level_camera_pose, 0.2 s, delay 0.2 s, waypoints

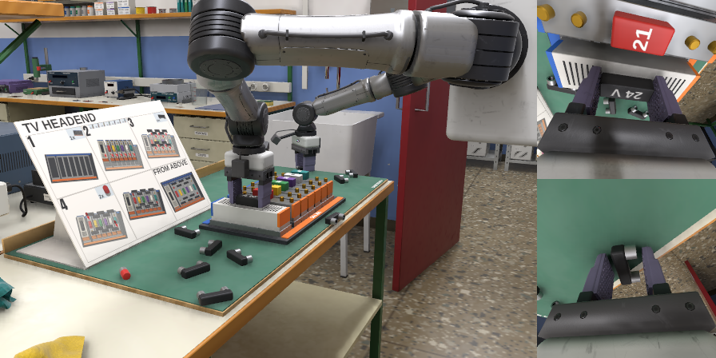R 116 394 1686, 0 100 0, -43 0 90, 39. L -42 330 1110, 0 100 0, 88 0 -47, 60. Base. Camera 417, 0 25 97, 100 1 0
R529598672500600500457500590039 L489582528500600500588500453060 B500500500

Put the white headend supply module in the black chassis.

R529598672501600500457500590015 L489582528500600500588500453075
